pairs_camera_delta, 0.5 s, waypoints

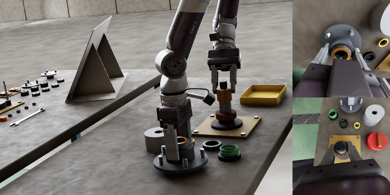R 232 -27 1455, -7 92 -38, -96 5 29, 43. L 85 131 1243, 12 96 27, 44 -29 85, 74. Base. Camera 520, -12 -96 -27

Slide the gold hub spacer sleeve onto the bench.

R: position x=+6 y=-87 z=+14 rotation rx=+0.2 ry=+3.3 rz=+1.3 grip=-11 | L: position x=+0 y=-6 z=-2 rotation rx=+0.1 ry=-0.1 rz=+0.2 grip=-11 | base forward=+0 left=+0 turn_left=+0.0
